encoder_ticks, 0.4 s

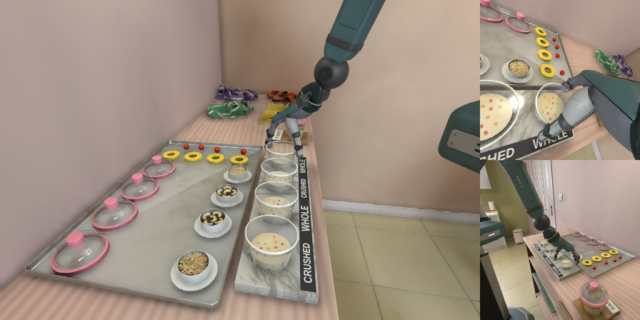R joints -33 41 121 -13 14, 462 293 68, -14 8 -99, 92 37 -10, 96, tips 15 -12 123, 21 105 125, 5 106 125. Torso joints 740. Base. Camera -125 596 375, 85 -25 -46, -30 -95 -2
1668,2509,3422,1896,2210,96,15,-12,123,21,105,125,5,106,125,740,0,0,2048

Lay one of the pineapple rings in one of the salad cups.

1668,2468,3434,1926,2210,96,15,-12,123,21,106,124,5,106,125,740,0,0,2048
